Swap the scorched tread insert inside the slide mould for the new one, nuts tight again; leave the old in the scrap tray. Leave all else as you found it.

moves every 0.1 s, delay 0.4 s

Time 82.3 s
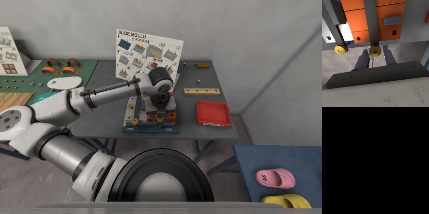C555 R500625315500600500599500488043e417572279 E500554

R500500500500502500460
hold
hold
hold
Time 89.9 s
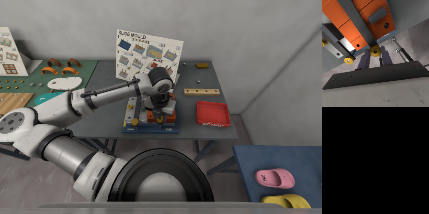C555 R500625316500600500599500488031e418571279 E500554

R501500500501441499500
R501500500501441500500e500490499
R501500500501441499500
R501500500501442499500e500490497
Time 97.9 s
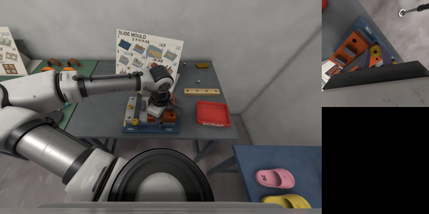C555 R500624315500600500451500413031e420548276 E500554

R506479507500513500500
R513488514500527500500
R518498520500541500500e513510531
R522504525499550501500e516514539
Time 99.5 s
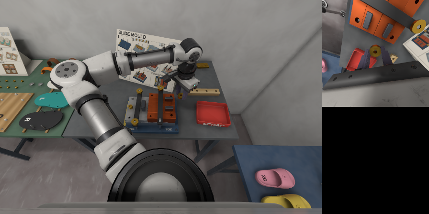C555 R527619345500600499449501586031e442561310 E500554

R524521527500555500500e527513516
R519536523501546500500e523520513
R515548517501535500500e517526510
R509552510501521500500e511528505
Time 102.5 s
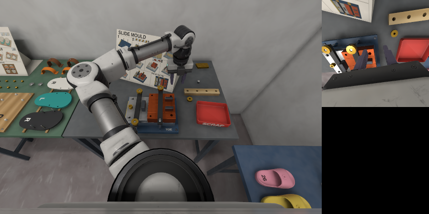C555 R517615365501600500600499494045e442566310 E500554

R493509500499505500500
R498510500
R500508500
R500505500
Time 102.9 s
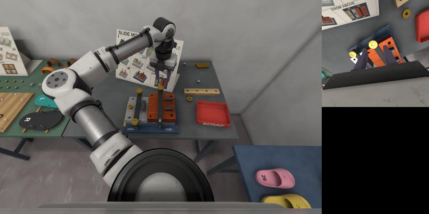C555 R503611364500600500592500462045e435565304 E500554

hold
hold
hold
R500509500
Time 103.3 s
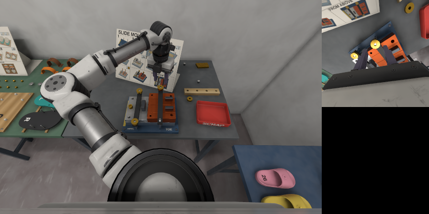C555 R502614364500600500591500459045e435567304 E500554

R500517500
R500523500
R500523500e497509500
R500519500
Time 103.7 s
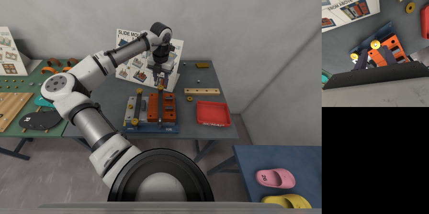C555 R502615364500600500591500459045e435568304 E500554

R500513500
R500507500501500500500
hold
hold
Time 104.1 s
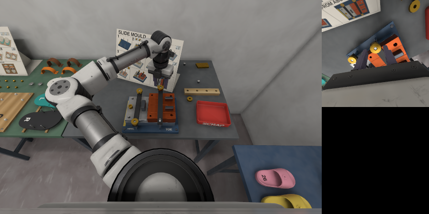C555 R502625364500600499591500459045e434573304 E500554

R500500500500500500460
R500500500500500500460
R500500500500500500460
hold
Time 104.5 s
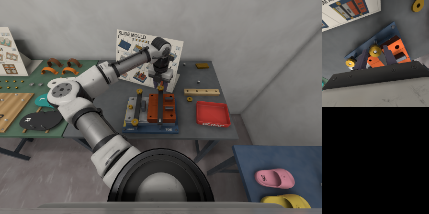C555 R502627364500600500591500460045e434574304 E500554

R500500500500500500467
hold
hold
hold
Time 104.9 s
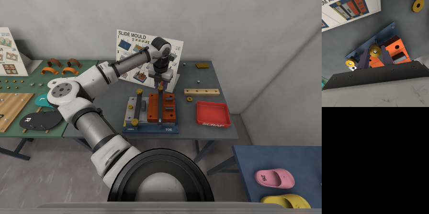C555 R502627364500600500591500459031e434574304 E500554

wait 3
R500500500500477500500
R500499500500453500500e501498500
R500499500500442500500
R500499500500442499500e500498500
R500499500501441499500
R500499500501441499500
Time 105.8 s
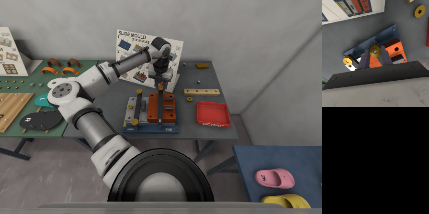C555 R502627364500600500600500490031e434574304 E500554

R500499500501441499500
R500499500501441499500
R500499500501441499500
R500499500502442499500
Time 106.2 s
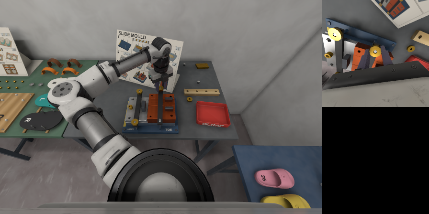C555 R502628364499600500574501568031e434574304 E500554

R500499500502442500500
R500499500501441500500
R500499500501441500500
R500499500501441500500
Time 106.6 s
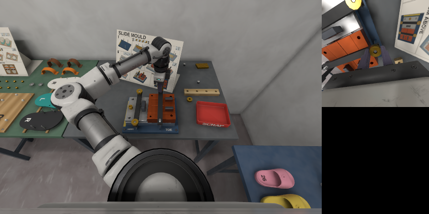C555 R502627364500600499499501600031e435577304 E500554

R500499500501441500500
R500499500502441500500
R500499500502442500500
R500499500501442500500
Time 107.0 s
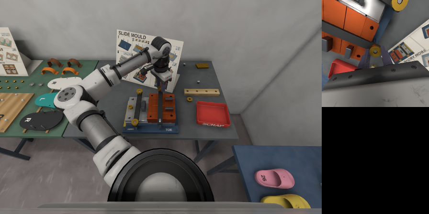C555 R502627364500600499424501565031e435580304 E500554

R500499500501441500500
R500499500501441500500
R500499500501441500500
R500499500501441500500
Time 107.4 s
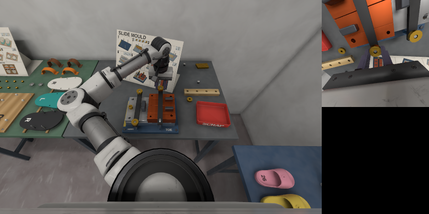C555 R502627364500600500401500488031e435583304 E500554

R500499500501441500500
R500499500501442500500
R500499500502442500500e491454497
R500499500502445500512
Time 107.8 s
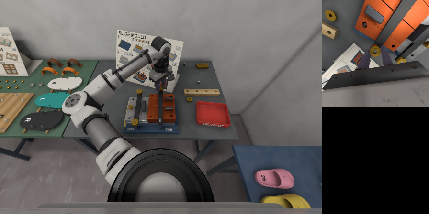C555 R502627364500600499444499417031e436587305 E500554

R500499500501463500500
R500499500501485500500
hold
hold
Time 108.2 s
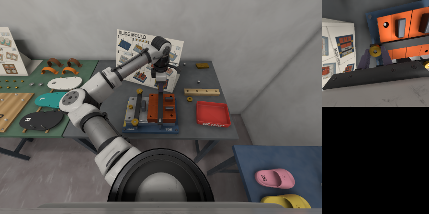C555 R502626365500600500522500402031e435577305 E500554

hold
R500500500500504500500
R500500500500524500500
R500500500499545500500
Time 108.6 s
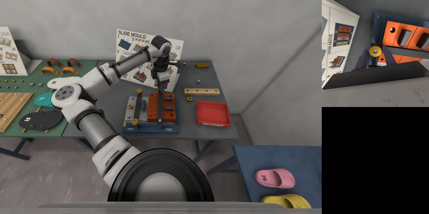C555 R502626364500600500534500406043e434577304 E500554

R500501500499556500500
R500500500500559501500
R500500500500559501500
R500500500500559500500
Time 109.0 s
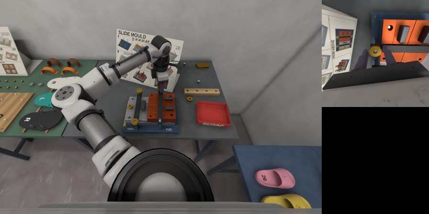C555 R502626364500600500503500400043e434578304 E500554

R500501500499559500500
R500500500499559501500
R500500500500559501500
R500500500500559500500
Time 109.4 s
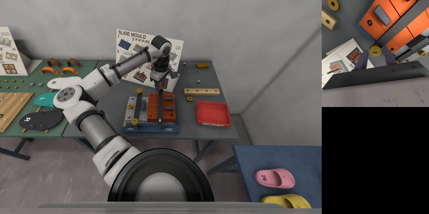C555 R502626364500600500427500432043e435579304 E500554

R500500500499558500500
R500500500499558501500
R500500500500559501500
R500500500500559500500
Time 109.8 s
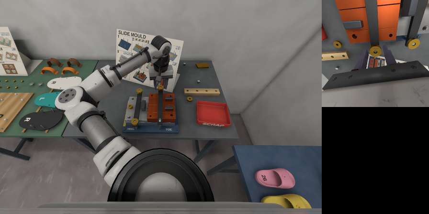C555 R502626364500600500400500510043e435581304 E500554

R500500500500559500500
R500500500500559501500
R500500500500559501500
R500500500500559501500
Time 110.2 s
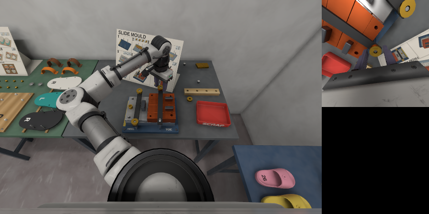C555 R502626364500600500441500581043e435581304 E500554

R500501500499559500500
R500500500499559500500
R500500500500559500500
R500500500500558501500
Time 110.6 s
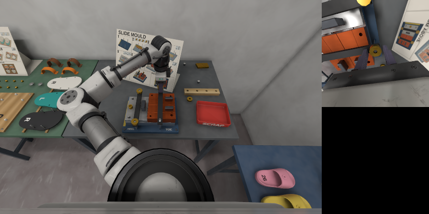C555 R502626364500600500521500598043e435582304 E500554

R500500500500558501500
R500500500500559501500
R499500500499559500500
R500500500499555500460
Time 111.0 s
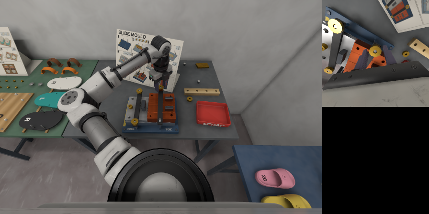C555 R502626364500600500587500549043e435583304 E500554

R500500500500535500460
R500500500500514500460
hold
R500500500500500500468e495461499
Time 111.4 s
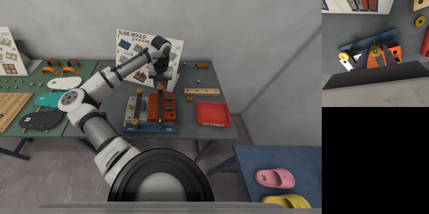C555 R502626364500600500595500469043e435583304 E500554

hold
hold
hold
hold
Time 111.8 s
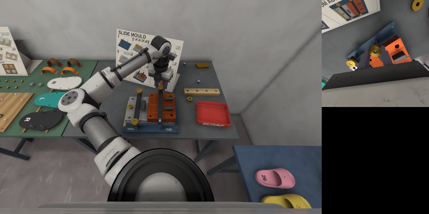C555 R502626364500600500590500457031e435578304 E500554

R500500500500477500500
R500500500500453500500e500499500
R500500500500442500500
R500500500501441500500
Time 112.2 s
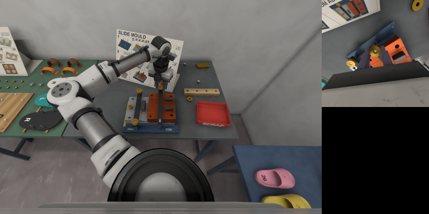C555 R502627364500600500591500458031e434574304 E500554

R500500500501441499500
R500500500501441499500
R500500500501441499500
R500500500501441499500
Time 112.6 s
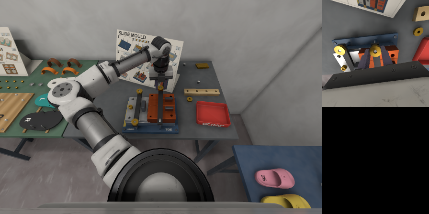C555 R502627364500600500595500530031e434574304 E500554

R500500500501441499500
R500499500501441500500
R500499500501441500500
R500499500502441500500
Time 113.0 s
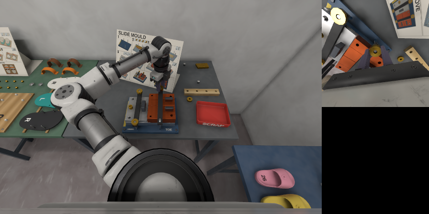C555 R502627364500600499541501591031e435577304 E500554

R500499500502441500500
R500499500502441500500
R500499500501441500500
R500499500501441500500
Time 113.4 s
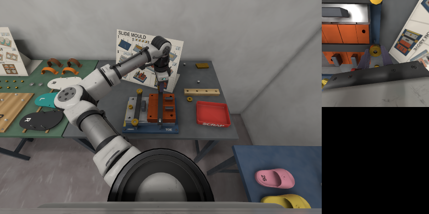C555 R502627364500600499459501591031e435580304 E500554

R500499500501441500500
R500499500501441500500
R500499500501441500500
R500499500501441500500
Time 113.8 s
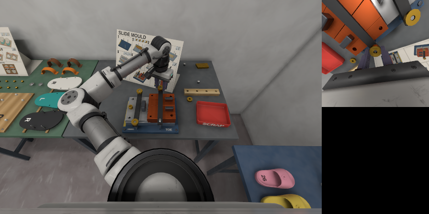C555 R502627364500600499404500530031e435583304 E500554

R500499500501441500500e492452497
R500499500501441500500e491426495
R500499500501441500500
R500499500501441500500e499486498
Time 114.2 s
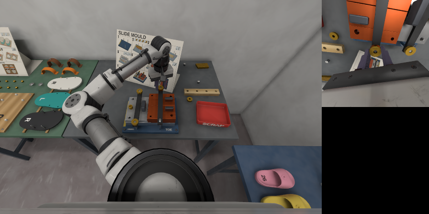C555 R502627364500600499415500448031e436587305 E500554

R500499500501441500500e500492499
R500499500501445500512
R500499500501465500500
R500499500501486500500
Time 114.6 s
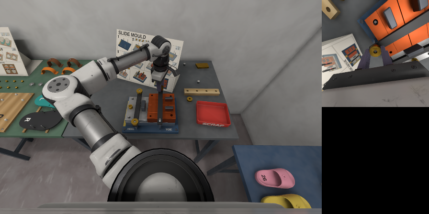C555 R502626364500600499482499402031e434569303 E500554

hold
hold
hold
R500500500500504500500
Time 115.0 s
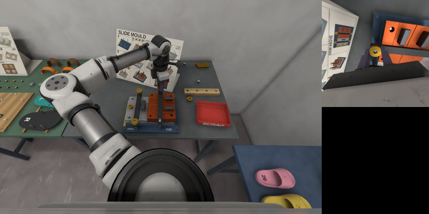C555 R502626364500600499534499406041e434567303 E500554

R500500500500523500500e500499500
R500500500500545501500
R500501500500557501500
R500501500500559500500e500503500
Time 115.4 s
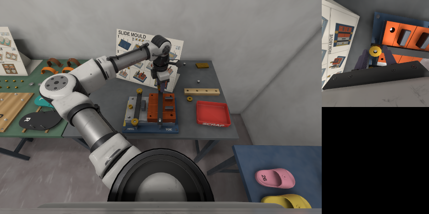C555 R502626364500600500532500405043e434567303 E500554

R500500500499559500500
R500499500499559501500
R500500500500559501500e501502501
R500501500500559500500
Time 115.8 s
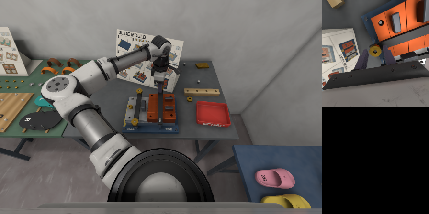C555 R502626364500600500462500408043e434568303 E500554

R500500500499558500500e500501500
R500500500499558501500
R500500500500559501500e501501501
R500500500500559500500
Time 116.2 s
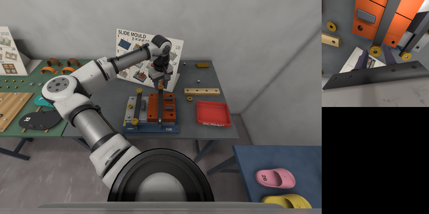C555 R502625364500600500405500468043e434569303 E500554

R500500500500559500500e500501500
R500500500500559501500
R500500500500559501500
R500500500499559500500e501501501
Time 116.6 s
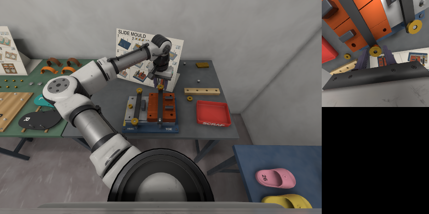C555 R502625364500600500413500549043e434570304 E500554

R500500500499559500500
R500500500500559501500e500499500
R500501500500559501500
R500500500500558501500
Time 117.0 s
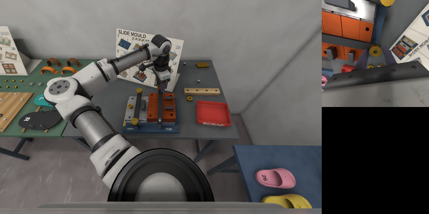C555 R502625364500600500479500598043e434571304 E500554

R500500500499558500500e500501500
R500500500499559500500
R500500500500559500500e500499500
R500500500500559500500
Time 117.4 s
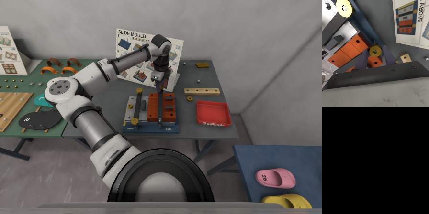C555 R502625364500600500559500581043e434572304 E500554

R500500500500559500500
R500501500500555500460e500503500
R500500500500535500460
R500500500500514501460
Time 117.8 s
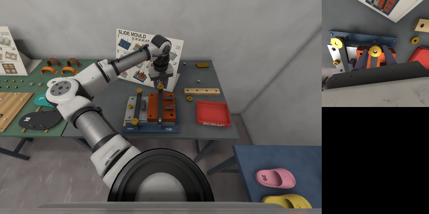C555 R502626364500600500600500509043e434573304 E500554

hold
R500500500500500500467
hold
hold
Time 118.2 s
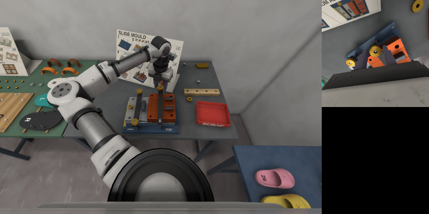C555 R502627364500600500591500458033e434574304 E500554

hold
R500500500500476500500
R500500500500453500500
R500500500501442499500
R500500500501441499500
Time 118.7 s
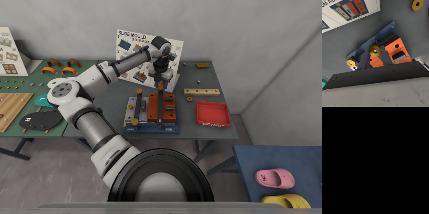C555 R502627364500600500591500457031e434574304 E500554

R500500500501441499500
R500500500501441499500
R500500500501441499500
R500499500501441499500
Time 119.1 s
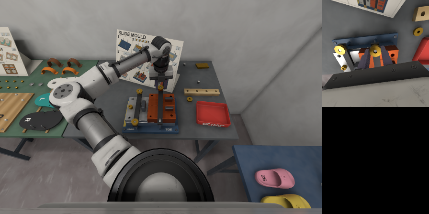C555 R502627364500600500595500530031e434576304 E500554

R500499500501441499500
R500499500501441499500
R499499500502441500500
R499499500502441500500
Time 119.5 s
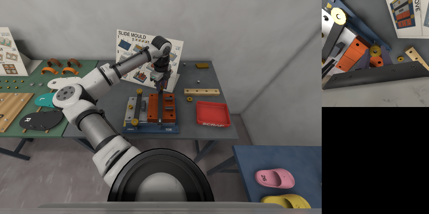C555 R502626364499600499541501591031e435578304 E500554

R499499500501441500500
R500499500501441500500
R500499500501441500500
R500499500501441500500
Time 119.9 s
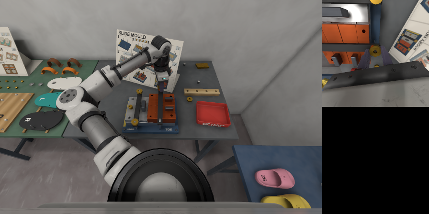C555 R502626364500600499459501591031e435582304 E500554

R500499499501441500500
R500499499501441500500
R500499499501442500500e492451497
R500499499501442500500e491426495
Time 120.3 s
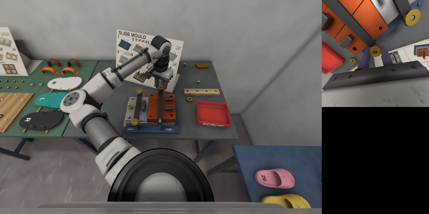C555 R502626364500600499404500529031e436585305 E500554

R500499499501440500500
R500499500500440500500e500487499
R500499499501441499500
R500499500501441499500e500494499
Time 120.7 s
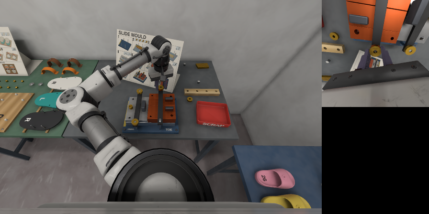C555 R502626365500600500414500449031e434572304 E500554

R501499500501441499500
R501499500501445499512
R501499500501465500500
R500499500501486500500
